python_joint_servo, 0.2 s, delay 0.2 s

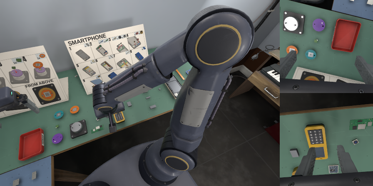R joints -35 19 5 127 -41 45 78, 336 -61 87, 24 -4 -97, 14 99 -1, 40. L joints -18 11 -12 95 -18 77 11, 420 240 212, 0 0 -100, 0 100 0, 110. Torso joints 455. Base. Camera 35 -36 638, 50 -29 -82, -50 -87 0
right.servo_j([-0.617, 0.337, 0.081, 2.218, -0.719, 0.784, 1.362])
right.gripper.move(0.040)
left.servo_j([-0.320, 0.189, -0.216, 1.659, -0.316, 1.349, 0.185])
left.gripper.move(0.110)
torso.move(0.455)
base.move(0.000, 0.000, 0.000)

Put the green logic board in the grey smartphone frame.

right.servo_j([-0.785, 0.597, 0.084, 2.036, -0.762, 0.781, 1.583])
left.servo_j([-0.321, 0.188, -0.215, 1.660, -0.317, 1.349, 0.187])
